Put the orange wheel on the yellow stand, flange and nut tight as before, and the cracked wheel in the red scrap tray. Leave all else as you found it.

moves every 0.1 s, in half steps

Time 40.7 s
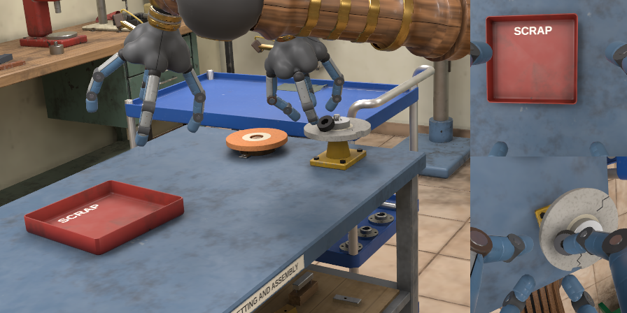C518 R529608660525594522597476490056t500462679i537500679m500537679r463500679e611532678 L446590606468593516494482598170t500595679i595500679m500406679r405500679e491525493

R524498529e500496500
hold
R504500501502500499500
hold
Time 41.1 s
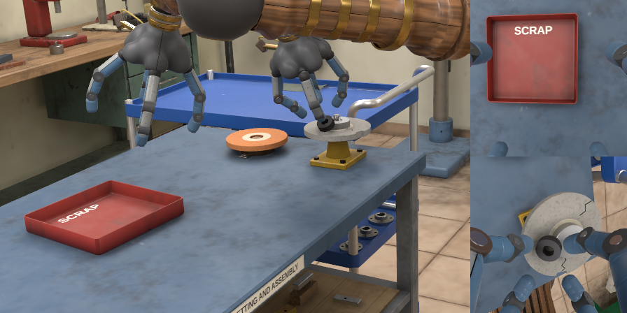C518 R533608665529592525596472490056t500462679i537500679m500537679r463500679e612531679 L446591606468593516494481598170t500595679i595500679m500406679r405500679e491525493

R504502501t500502500i498500500m500498500r502500500
R512522505t500504499i496500499m500496499r504500499
R517540510t500502500i499500500m500499500r501500500
R518540512
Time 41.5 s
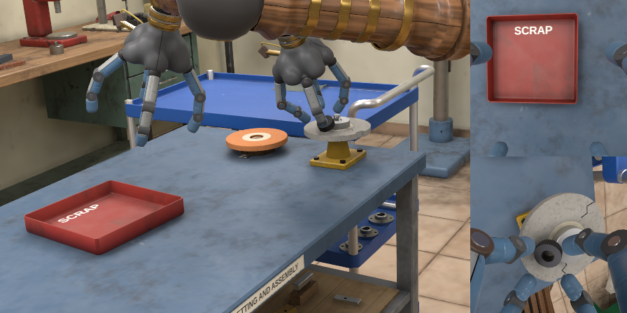C518 R535613667530592526595472489050t500465678i535500678m500535678r465500678e613533681 L446590606468593516494481598170t500595679i595500679m500406679r405500679e491525493

R512528507t500502501i499500501m500499501r501500501
R507514502t500502499i498500499m500498499r502500499
R504504501t500505498i493500498m500493498r507500498
Rt500507497i488500495m500488495r512500495
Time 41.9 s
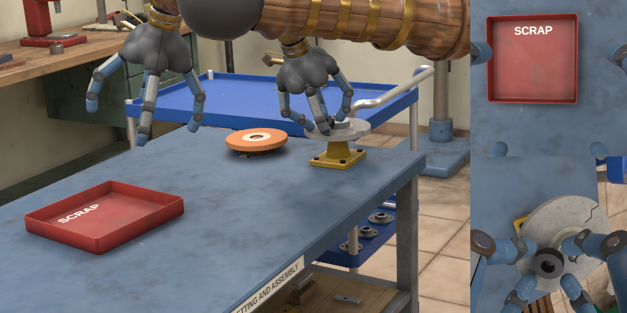C518 R536617668529592526596473490046t500468678i533500678m500533678r467500678e614536682 L446590606468593516494481598170t500595679i595500679m500406679r405500679e491525493

Rt500507498i489500496m500489496r511500496
Rt500502500i496500499m500496499r504500499
Rt500502499i496501498m500496498r505500498
R504498499t500503499
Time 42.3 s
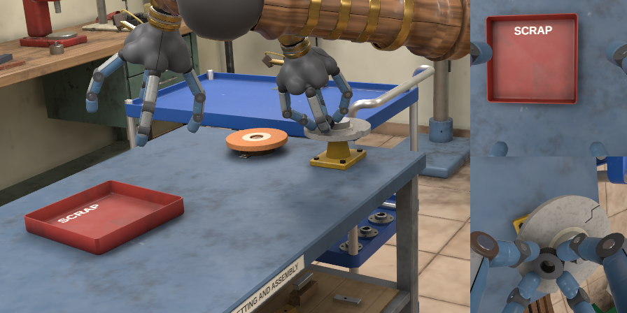C518 R536618668529592526596472490035t500472677i527499676m500527676r473500676e614536682 L446590606468593516494481598170t500595679i595500679m500406679r405500679e491525493

Rt500504499i494501498m500494498r507500498
Rt500504499
hold
Ri494500498
